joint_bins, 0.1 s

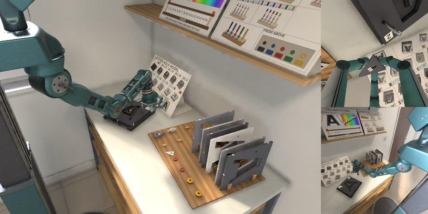R joints -25 39 71 -12 -111 -25, 615 242 952, 50 33 -80, 49 66 57, 31, tips 0 -24 152, 20 11 152, -22 13 152. Torso joints 724. Base. Camera 55 -792 1713, 42 72 -55, 87 -50 1

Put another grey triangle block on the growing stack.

119 133 126 112 128 95 29 128 128 128 128 128 128 128 128 128 128 128 128 128
